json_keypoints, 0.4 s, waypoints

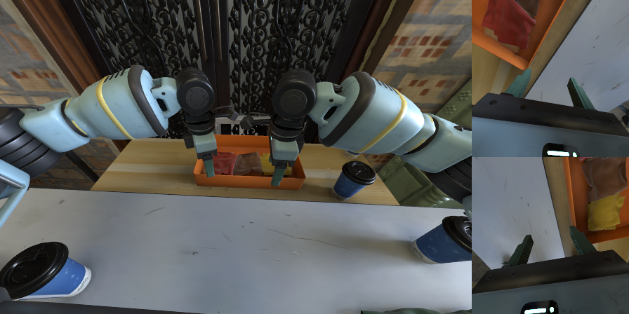R 496 -85 186, 0 0 -100, 100 -3 0, 73. L 519 104 178, 1 1 -100, -94 -35 -1, 73. Base. Head 3 45. Camera 211 4 514, 71 4 -71, 5 -100 0
{"right": {"points": [496.5, -85.4, 305.8, 449.6, -83.7, 186.0, 542.3, -86.3, 185.6]}, "left": {"points": [518.5, 102.7, 298.3, 475.9, 87.3, 177.9, 562.9, 119.9, 178.8]}, "base": [0.0, 0.0, 0.000], "head": [0.054, 0.786]}

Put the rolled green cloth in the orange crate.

{"right": {"points": [493.7, -80.0, 309.5, 446.8, -78.5, 189.7, 539.5, -80.5, 189.3]}, "left": {"points": [496.1, 95.4, 302.3, 450.5, 92.4, 182.1, 543.1, 99.9, 182.6]}, "base": [-0.2, 0.7, 0.000]}
